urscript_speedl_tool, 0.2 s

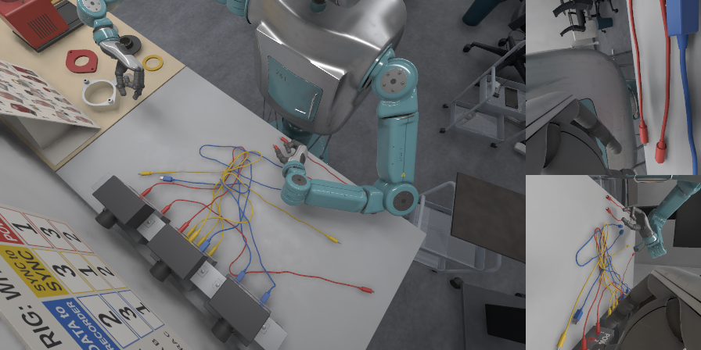R -382 631 511, -22 72 -66, 95 0 -31, 12, tips 16 28 124, 15 66 125, 7 43 74. L 96 743 392, -52 57 64, -77 1 -63, 11, tips 15 -28 124, 15 -65 125, 6 -43 74. Base. Camera 809, 4 93 37, 100 -4 0

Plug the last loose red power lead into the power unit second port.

speedl(in_tool([0.000, 0.000, 0.000, 0.00, 0.00, 0.00]), a=5) # right
rq_move(225) # right
set_thumb([0.000, 0.000, 0.000]) # right
set_index([0.000, 0.000, 0.000]) # right
set_middle([0.000, 0.000, 0.000]) # right
speedl(in_tool([0.045, -0.023, 0.094, 0.01, -0.04, 0.04]), a=5) # left
rq_move(226) # left
set_thumb([0.000, 0.000, 0.000]) # left
set_index([0.000, 0.000, 0.000]) # left
set_middle([0.000, 0.000, 0.000]) # left
set_base([0.000, 0.000, 0.00])
